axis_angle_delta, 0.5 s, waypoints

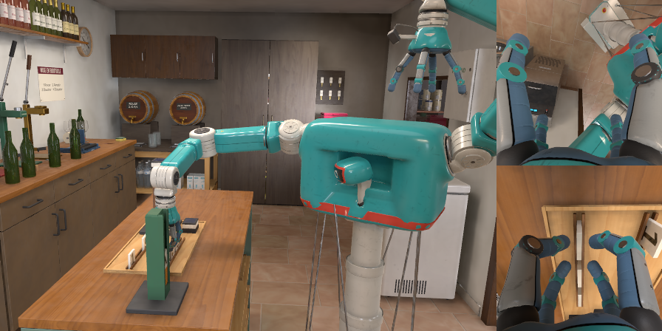R 461 -468 81, 0 -1 -100, -24 -97 1, 34, tips 0 -23 123, 24 0 123, 0 24 123, -24 0 123. L 298 193 570, 0 0 -100, 0 -100 0, 126, tips 0 73 123, 73 0 123, 0 -73 123, -73 0 123. Base. Camera 1268 394 574, -80 -56 -20, -57 82 2

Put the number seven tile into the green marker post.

right position: -0.4 -0.3 -3.5; rotation: 0.00 0.08 -1.00 0.5; gripper: 2.0; thumb: 0.0 0.7 0.0; index: -0.6 0.0 0.0; middle: 0.0 -0.8 0.0; ring: 0.6 0.0 0.0
left position: 0.0 0.0 0.0
base: 0.0 0.0 0.0
